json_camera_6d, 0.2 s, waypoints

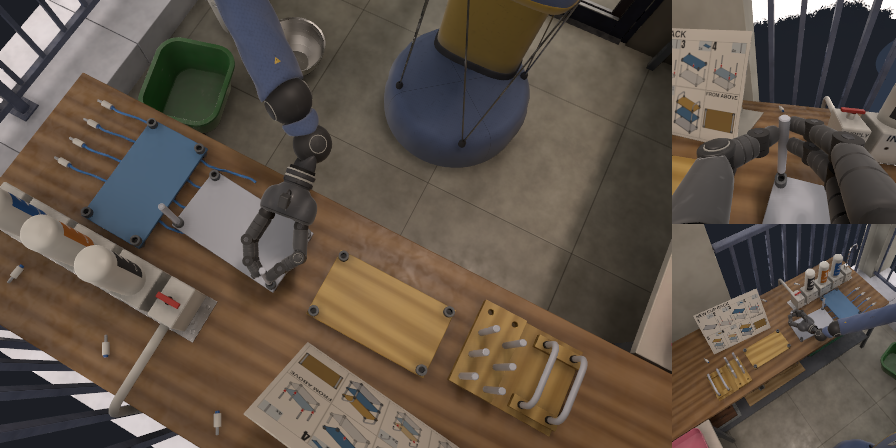R -139 90 986, -35 94 2, -93 -35 12, 6, tips 0 -16 175, 15 13 177, -15 14 177. Base. Camera 1112, 0 -28 -96
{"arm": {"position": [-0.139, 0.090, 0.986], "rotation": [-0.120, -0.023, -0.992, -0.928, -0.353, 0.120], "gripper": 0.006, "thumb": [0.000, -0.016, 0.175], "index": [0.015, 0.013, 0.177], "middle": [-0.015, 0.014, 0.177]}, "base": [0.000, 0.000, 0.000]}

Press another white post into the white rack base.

{"arm": {"position": [-0.137, 0.091, 0.987], "rotation": [-0.120, -0.023, -0.993, -0.928, -0.353, 0.120], "gripper": 0.000, "thumb": [0.000, 0.012, 0.161], "index": [0.015, -0.010, 0.166], "middle": [-0.015, -0.011, 0.166]}, "base": [0.000, 0.000, 0.000]}
